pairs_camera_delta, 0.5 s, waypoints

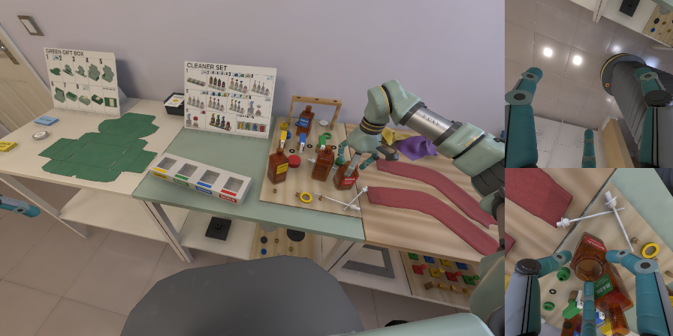R 329 -7 663, 0 68 73, -100 -3 3, 59, tips 0 -37 147, 32 19 147, -32 19 147. L -464 114 322, 0 69 73, 79 -45 42, 142, tips 0 82 147, 71 -41 147, -71 -41 147. Base. Head -8 47. Camera 590, 0 -68 -73

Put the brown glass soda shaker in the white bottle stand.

R: position x=+0 y=+0 z=+0 rotation rx=-0.2 ry=-0.3 rz=-0.4 grip=-21 thumb thumb_x=+0 thumb_y=+10 thumb_z=+0 index index_x=-9 index_y=-6 index_z=+0 middle middle_x=+9 middle_y=-6 middle_z=+0 | L: position x=+0 y=+0 z=+0 rotation rx=+0.2 ry=+0.5 rz=+0.5 | base forward=+0 left=+0 turn_left=+0.0
